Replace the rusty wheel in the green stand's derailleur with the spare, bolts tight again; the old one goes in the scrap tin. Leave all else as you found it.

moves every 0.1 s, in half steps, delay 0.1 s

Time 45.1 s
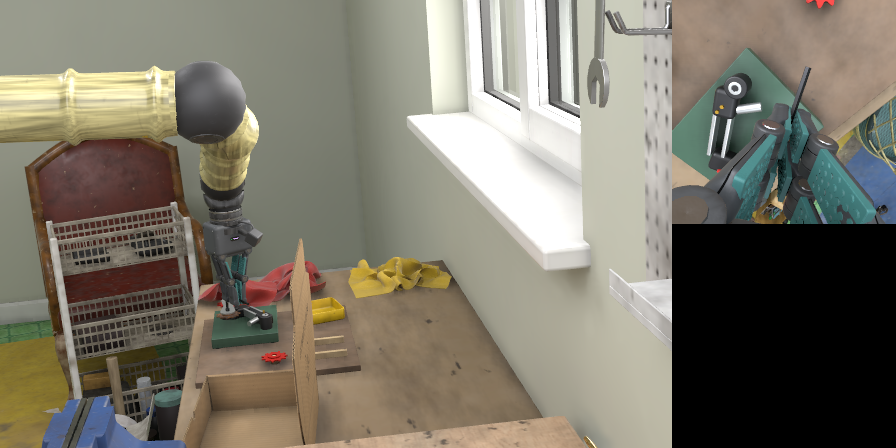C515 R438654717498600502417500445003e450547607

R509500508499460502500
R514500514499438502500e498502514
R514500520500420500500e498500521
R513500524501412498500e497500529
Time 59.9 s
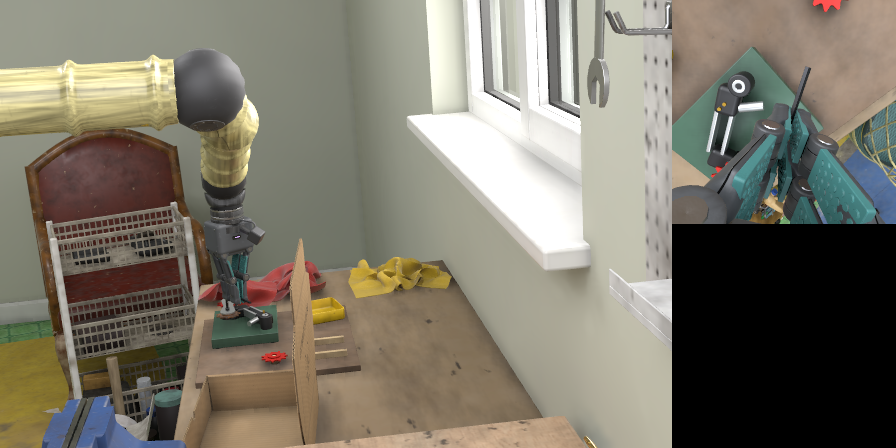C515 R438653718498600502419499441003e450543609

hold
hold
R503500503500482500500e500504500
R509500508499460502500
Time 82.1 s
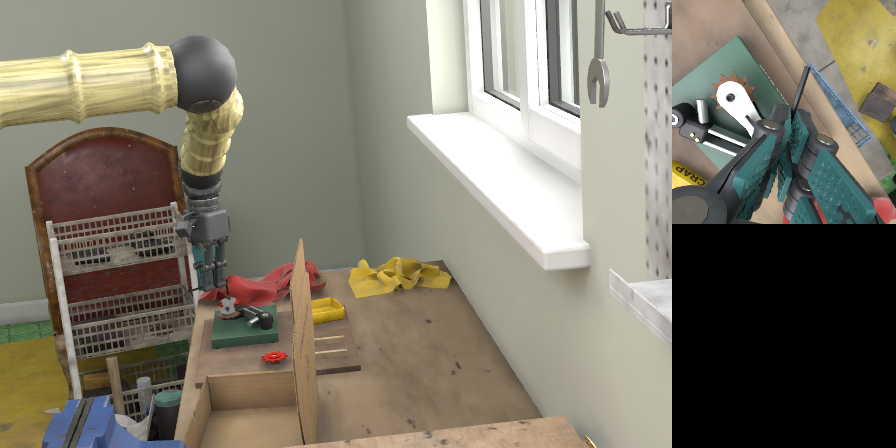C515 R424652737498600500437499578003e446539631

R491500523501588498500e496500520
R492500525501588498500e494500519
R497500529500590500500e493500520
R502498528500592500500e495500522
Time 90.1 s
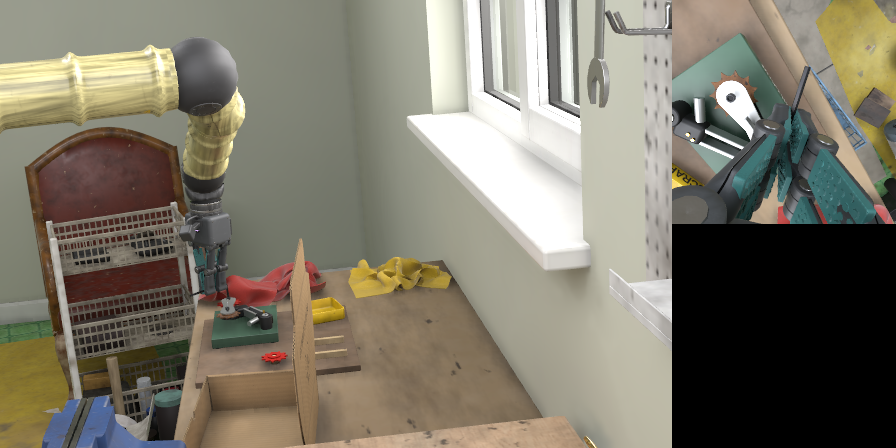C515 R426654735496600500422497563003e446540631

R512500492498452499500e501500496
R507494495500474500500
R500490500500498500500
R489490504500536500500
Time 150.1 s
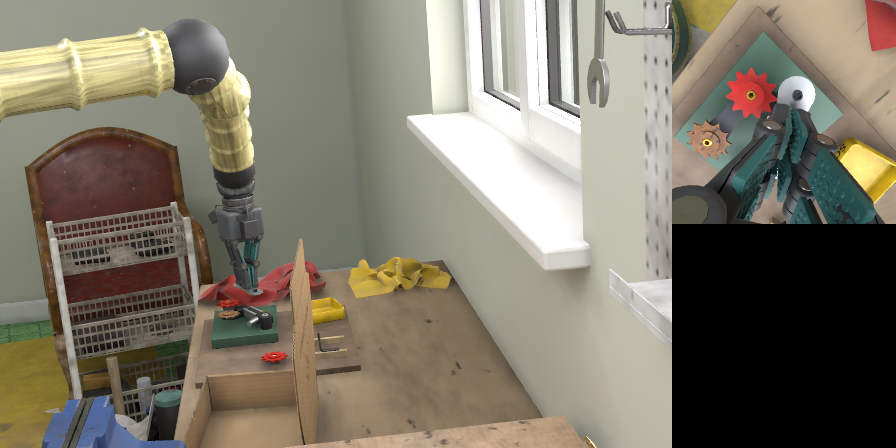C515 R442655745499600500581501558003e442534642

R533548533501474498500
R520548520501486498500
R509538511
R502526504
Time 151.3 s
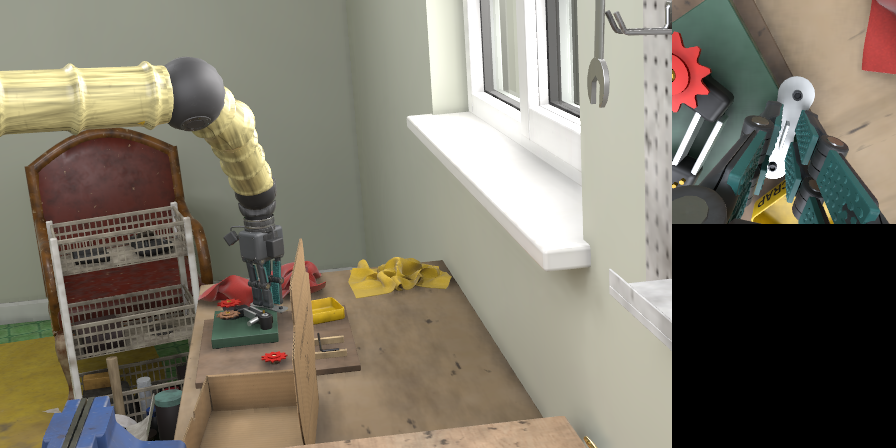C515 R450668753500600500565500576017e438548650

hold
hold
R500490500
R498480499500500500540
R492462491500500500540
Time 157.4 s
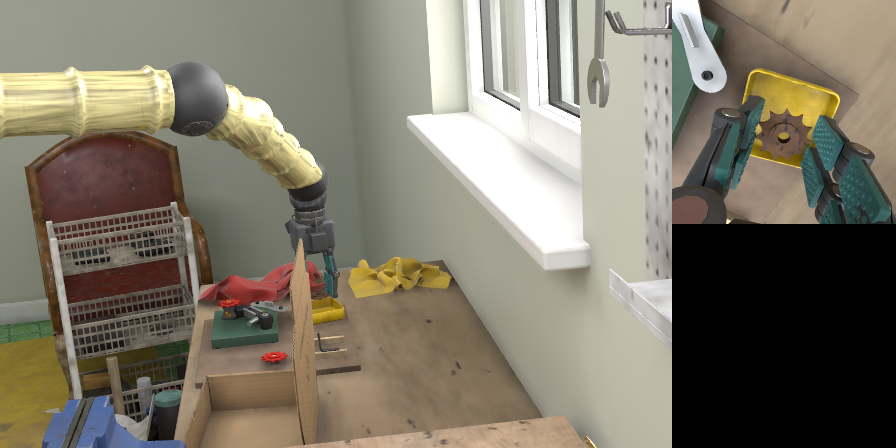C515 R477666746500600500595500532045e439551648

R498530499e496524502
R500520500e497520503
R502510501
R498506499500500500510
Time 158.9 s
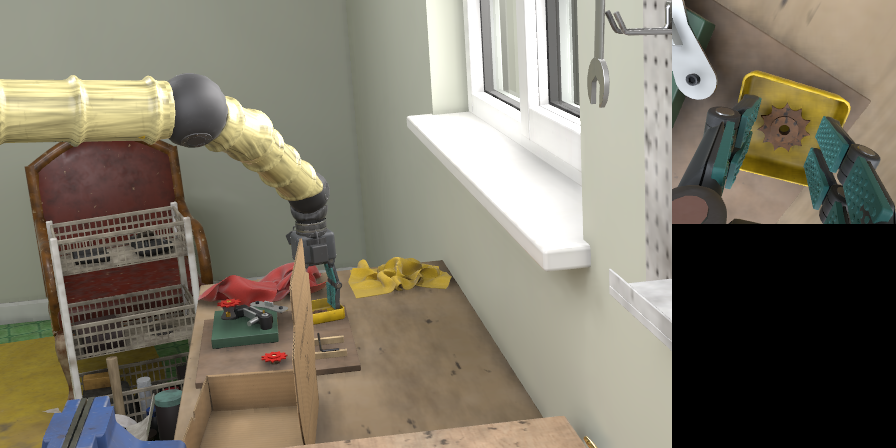C515 R476670746500600500595500532051e438555648

R485456456500502500500
R475466434500504500511e530452431
R469478416499506502500e529454417
R465490405499510502500
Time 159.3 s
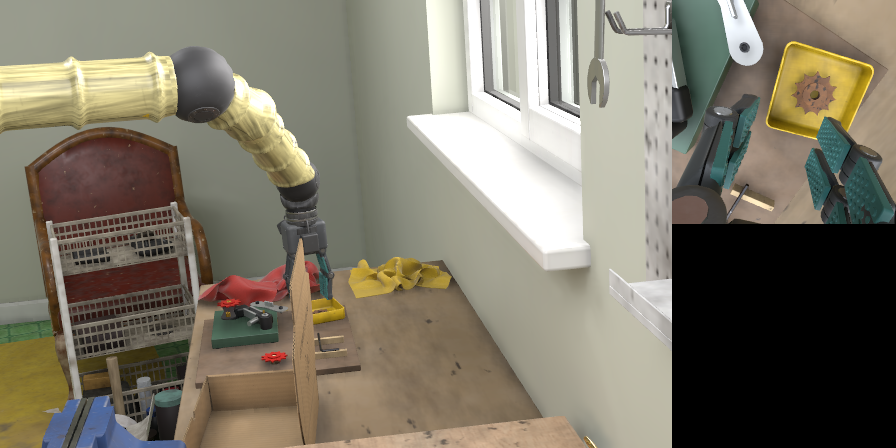C515 R473662735501600500595499530060e444544637

R462500400499512502500e521464413
R462504397499514502500e517468412
R461506394499516502500e513468414
R460504393499518502500e510472411
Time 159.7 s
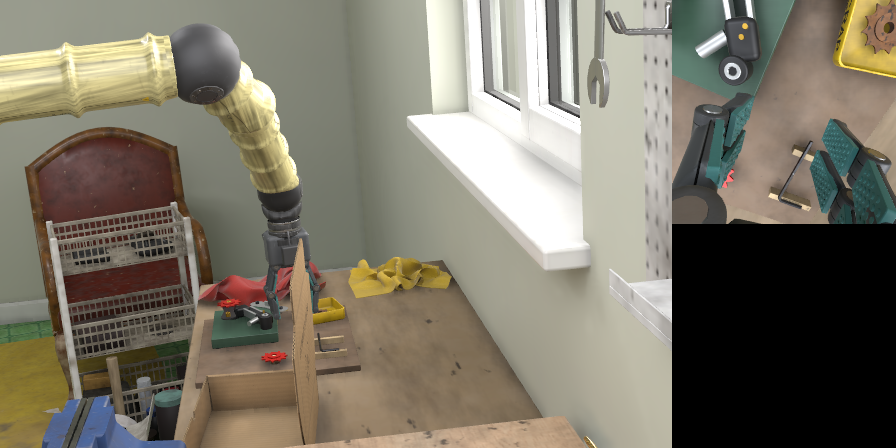C515 R465662713501600500598499521062e449534618

R463504401499516502500e506476419
R466506413499514502500e503482432
R476504438499510502500e501490449
R486502464499506502500
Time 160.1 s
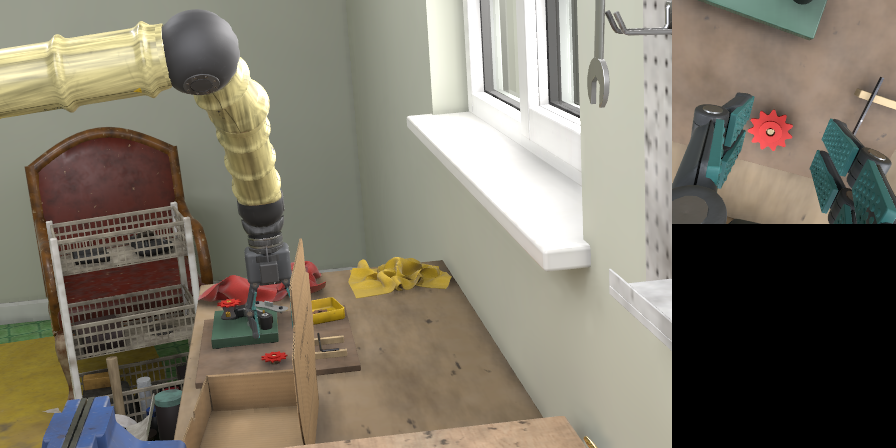C515 R458662692501600500600499509062e450529601

R493502484
hold
hold
hold
R500514500
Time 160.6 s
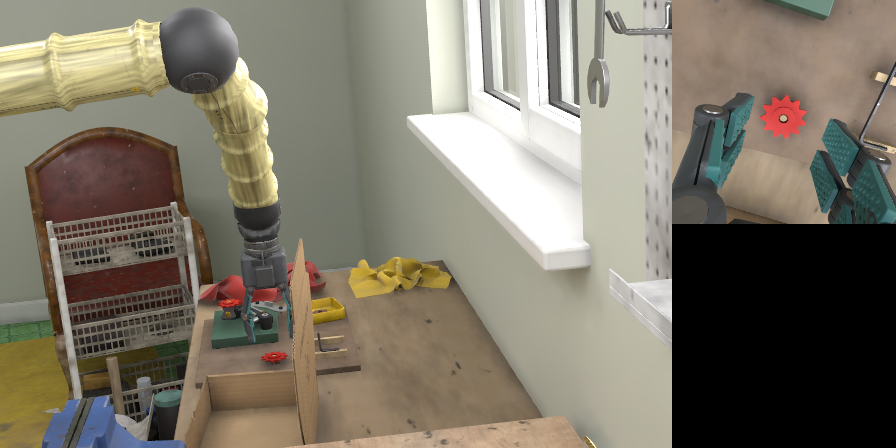C515 R456663689500600500600500508062e451528597

R500528500
R500540500
R499542502e501530514
R499532502e501524508
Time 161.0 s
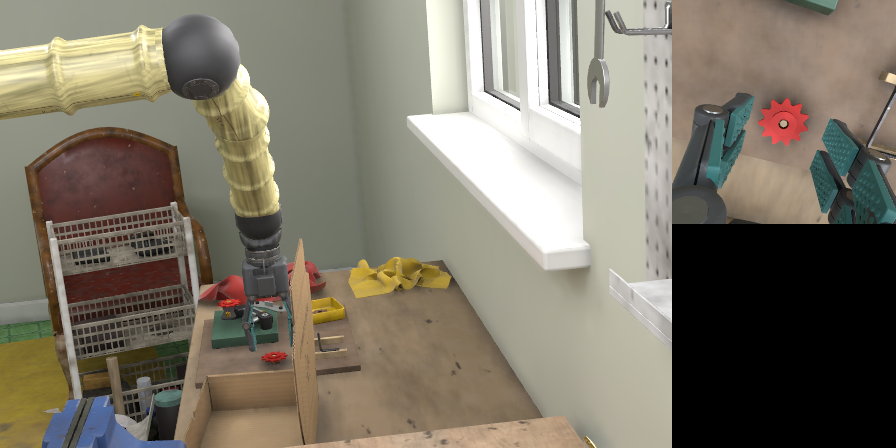C515 R457668689500600500600500508062e451531599

R498516499e502514501
R500504500
hold
R497504500
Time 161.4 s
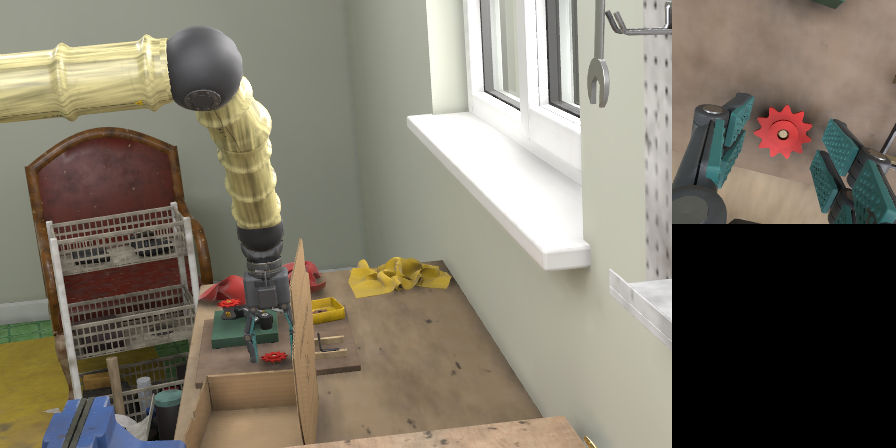C515 R457673689500600500600500508062e451534600

hold
hold
R500498500500500500460
R500500500500500500460
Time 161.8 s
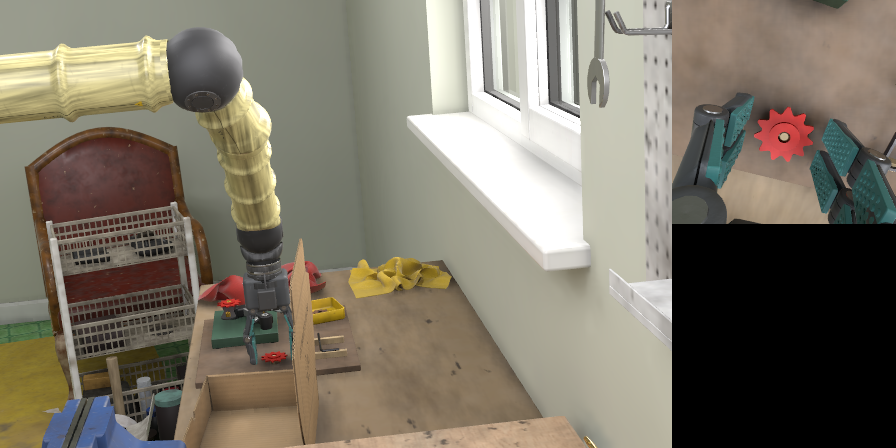C515 R456673689500600500600500508062e451535600

R500500500500500500460
R500500500500500500460
R500500500500500500490
R500500500500500500490
R499500502500500500490
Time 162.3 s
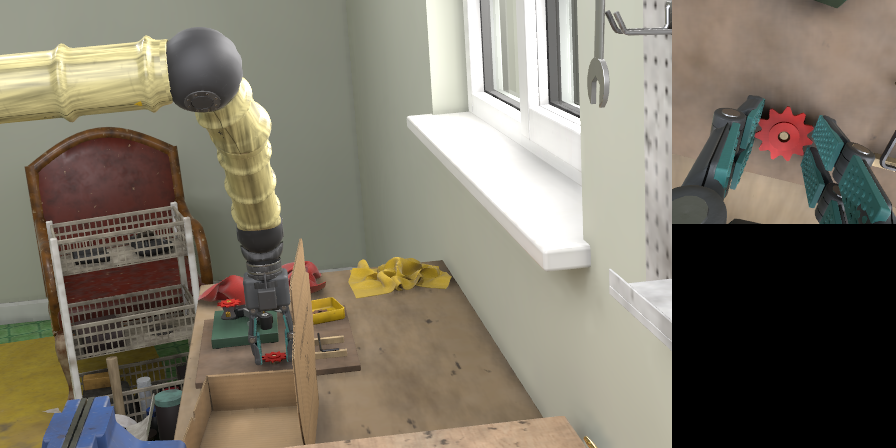C515 R456673689500600500600500508045e451535600

hold
hold
R500500500
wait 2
R500496500
R499488502
R494476508
R484464515
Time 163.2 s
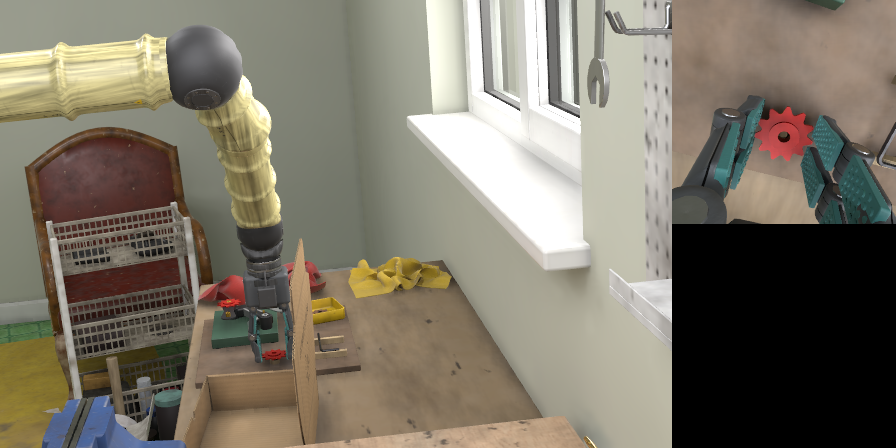C515 R456671689500600500600500508045e451534600

R469454531e498476514
R456450546e498476524
R444458560e496476549
R437472568e494480560
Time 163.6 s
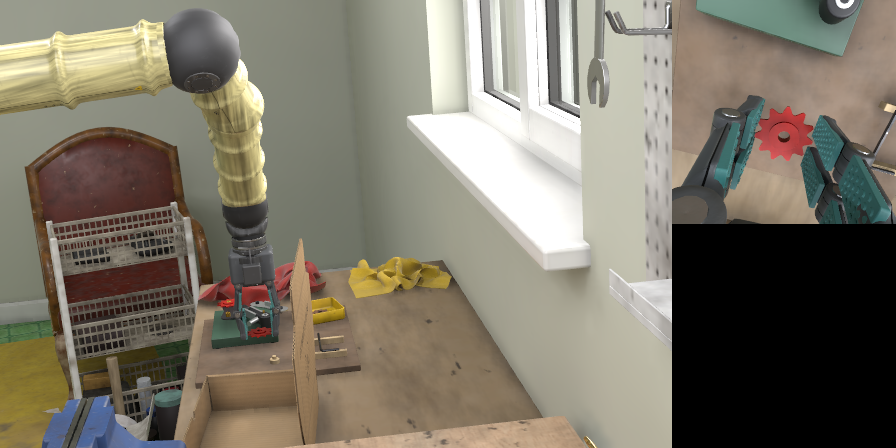C515 R449662697500600500600500508045e451529602

R436486566e493494564
R441494560e492502562
R457498545e494504545
R474500528e496508526
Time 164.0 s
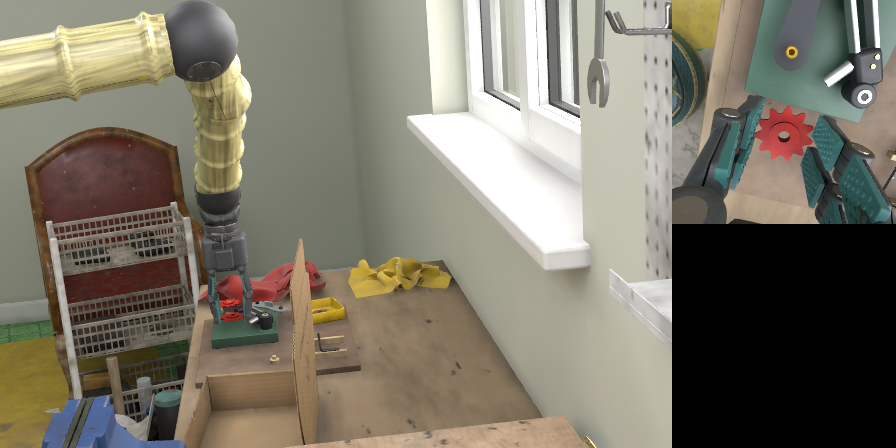C515 R435659710500600500600500508045e449526616

R487500512
hold
hold
hold
R500500513
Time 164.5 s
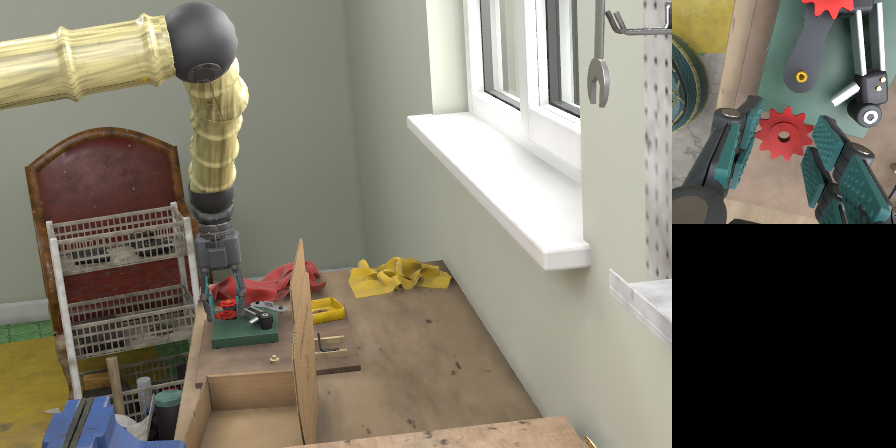C515 R433659713500600500600500508045e448527619

R498502527
R496502541
R496502551
R497504544e492512538
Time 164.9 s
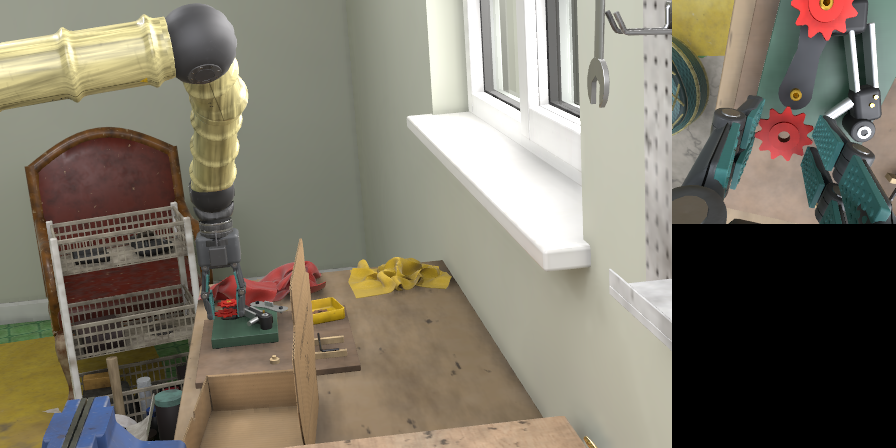C515 R433659718500600500600500508045e447528624

R497506529e496516520
R500506513
R503508503
R500510500
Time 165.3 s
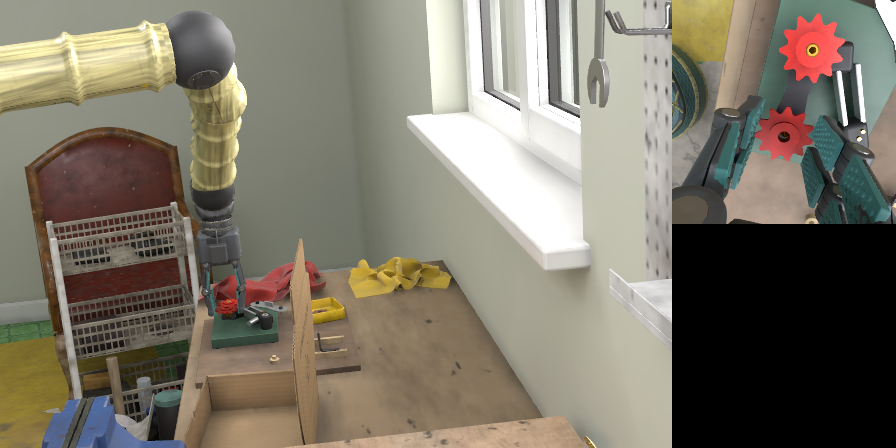C515 R432661725500600500600500508045e446530630

R497512500
R497510500
R499506502
hold
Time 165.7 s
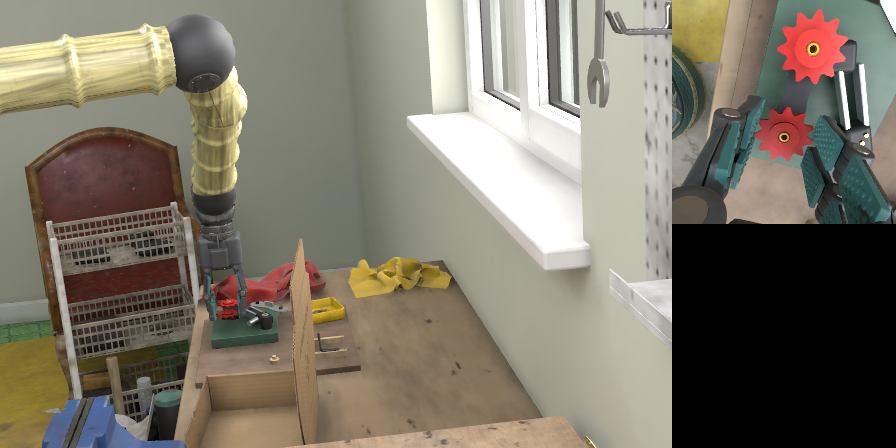C515 R432663725500600500600500508045e446532631

R499502502
hold
hold
R500500500
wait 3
R499500502500500500511
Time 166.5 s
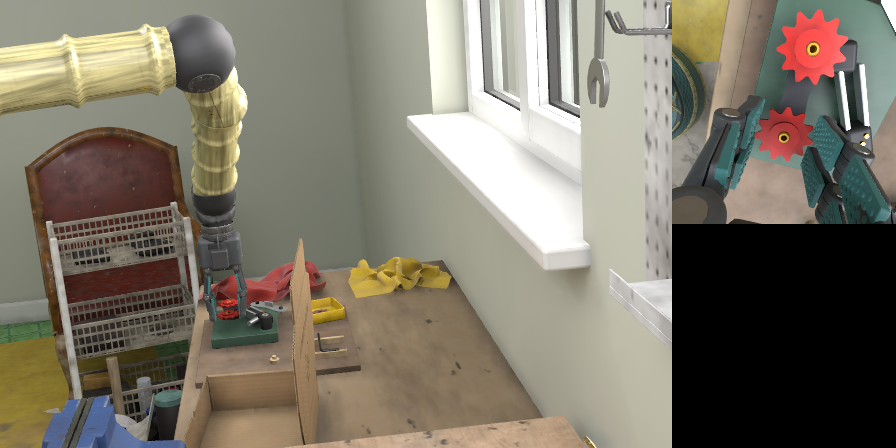C515 R432663725500600500600500508045e446532631

hold
hold
hold
R500496500
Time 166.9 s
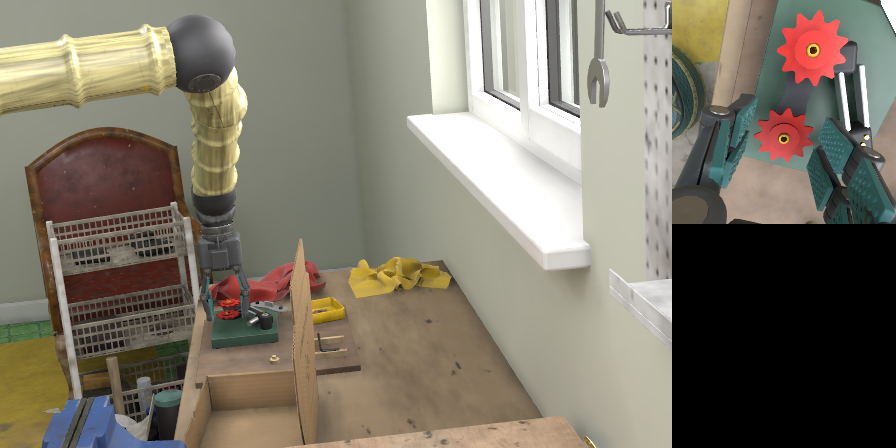C515 R432663725500600500600500508056e446532631

R500490500
R504484508500494500494
R512478526500480500500
R524478549500462500500e492504528
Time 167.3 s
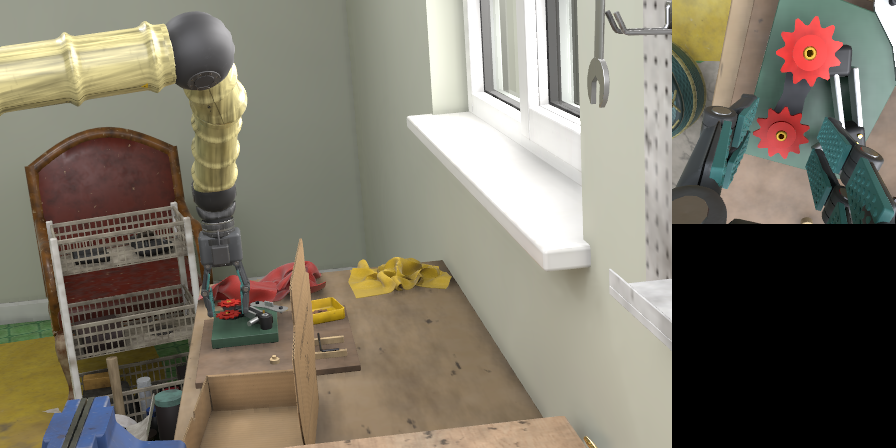C515 R433661726500600500599500512050e446530631

R537486574500442500500e488520542
R547494587500430500500e484538552
R549500591500428500500e480542561
R542500580501438498500
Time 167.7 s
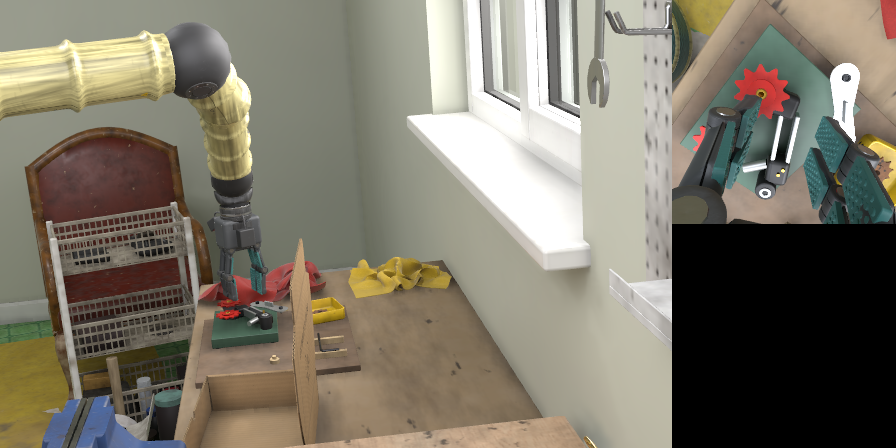C515 R441658743499600500584501554050e443535639

R530500557501456498500e482526543
R515500531501474498500e491520523
R507498514e497508510
R502500501501498498500e500502503
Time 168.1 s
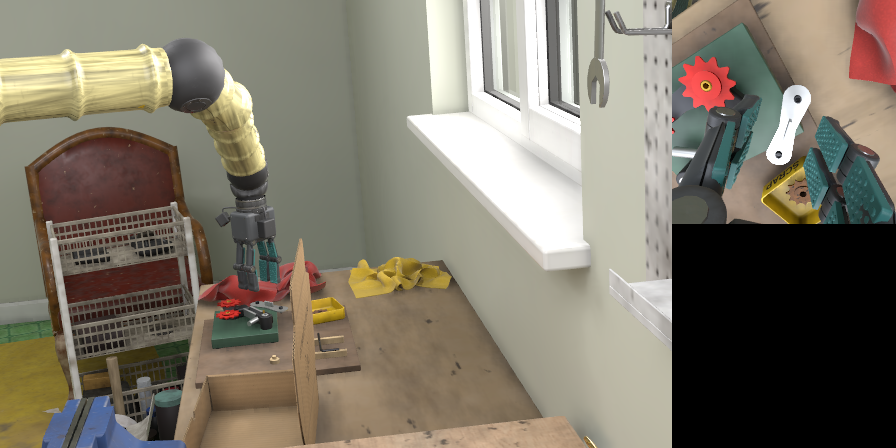C515 R447658753499600500565500576050e439541649

R500500500e501500496
hold
hold
R505514497500500500466
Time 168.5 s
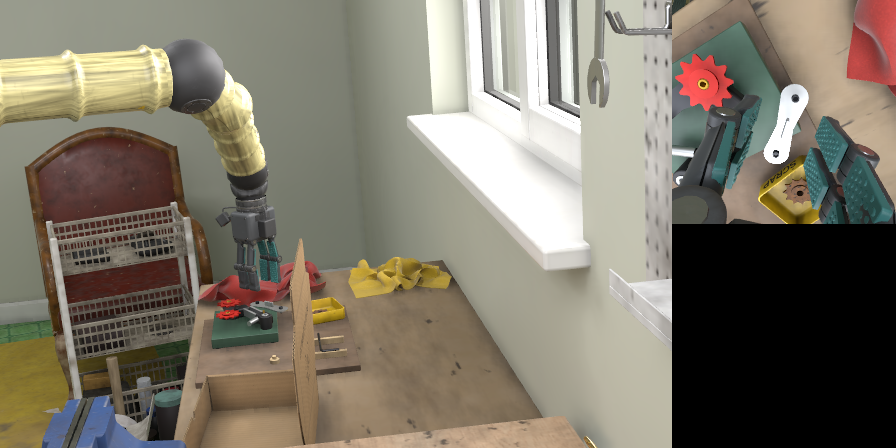C515 R447658754500600500565500576050e439541649

R514526496
R514538496
R514540496
R507532498
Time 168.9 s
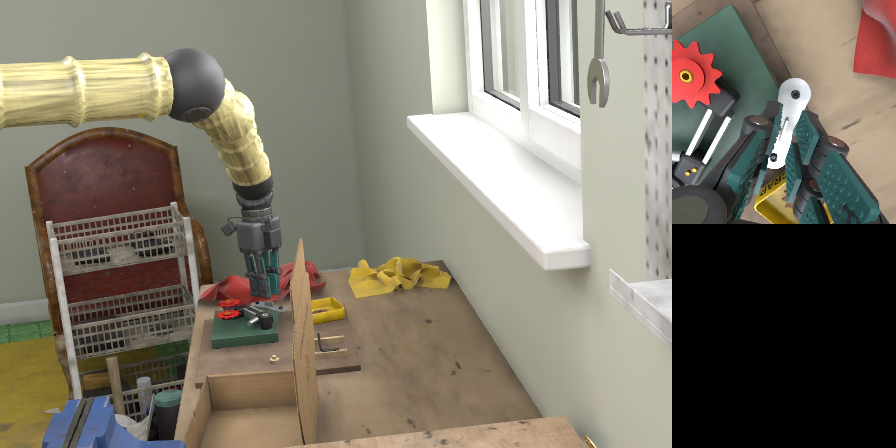C515 R450665753500600500565500576016e439545650

R503518500
R499508502e500510497
hold
R500500500
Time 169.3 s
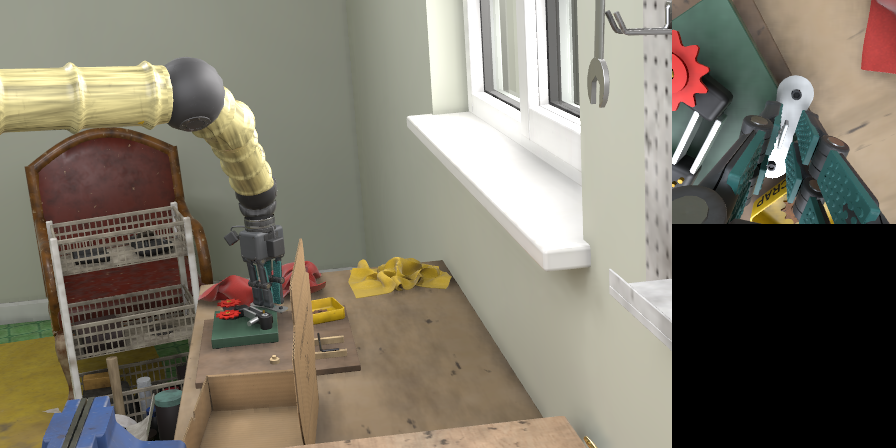C515 R450669753500600500565500576016e438548650

hold
R498500499498500499484
hold
R499500502
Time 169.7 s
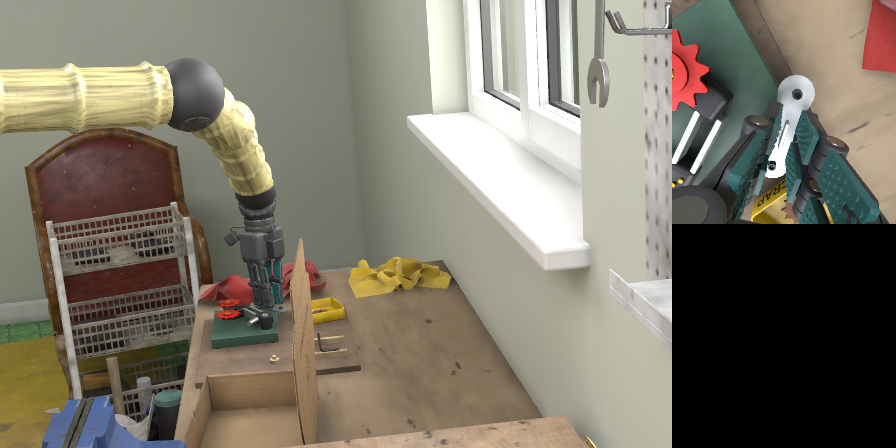C515 R450669752500600500565500576010e438549650

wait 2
R500498500
R500496500
R500494500
R500492500
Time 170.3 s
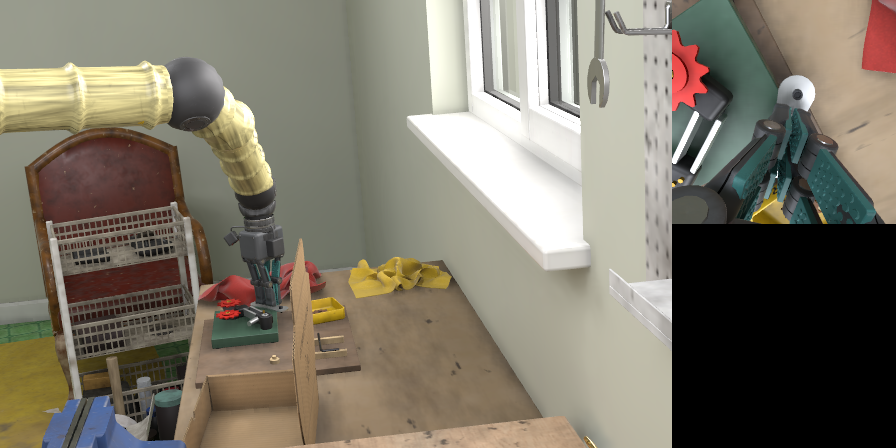C515 R450668753500600500565500576003e438548650

hold
hold
hold
R497492500
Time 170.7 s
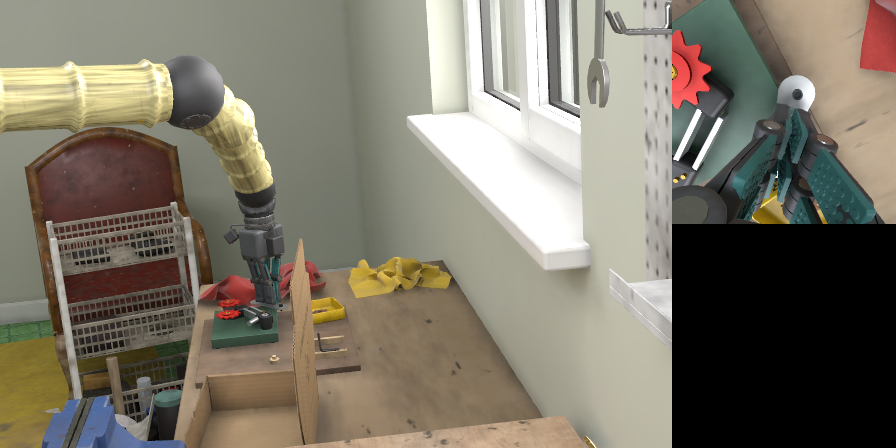C515 R450667753500600500565500576003e438548650

R496480499
R494462495500504500500
R488450490500510500500e511466478
R474452481500528500500
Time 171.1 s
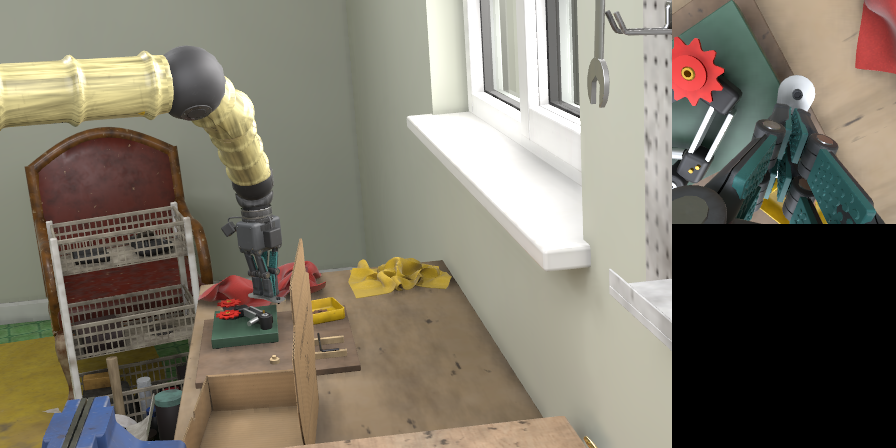C515 R449662752501600500567500574003e439544649

R462466473500546500500
R453480468500564500500
R449490465500576503500e508468478
R449496465500570503500e507476480
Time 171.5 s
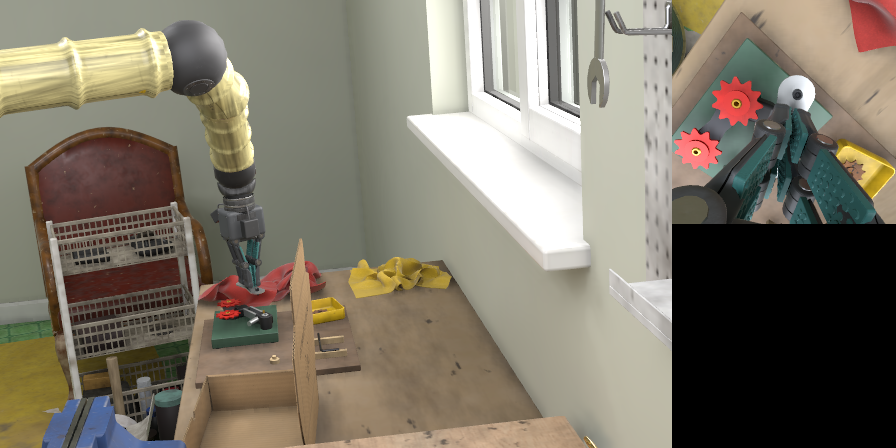C515 R441655746501600500590499543003e441534644

R452498467499556502500e504476483
R465496476500536500500e502480491
R478498486500516500500e501488496
R490500494e500496500
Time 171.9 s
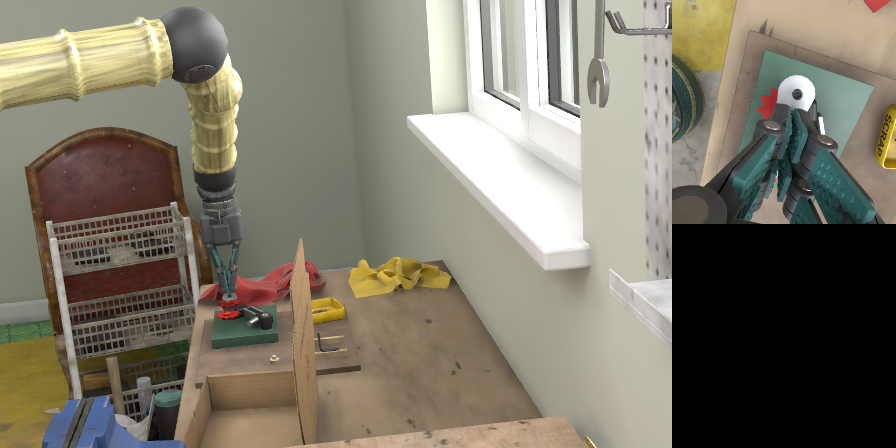C515 R432654739500600500600499509003e442529641

Re500500500
hold
hold
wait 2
R500500497
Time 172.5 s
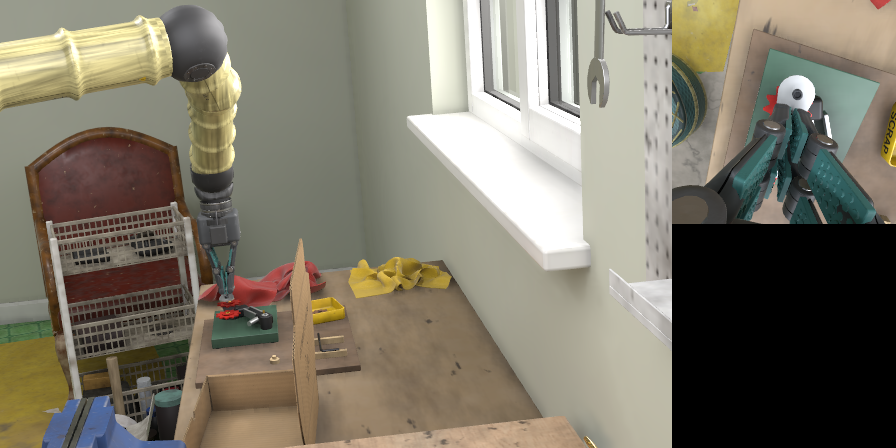C515 R431655739500600500600500508003e442528641

R501502493
R501504490
R501504490
R501504490
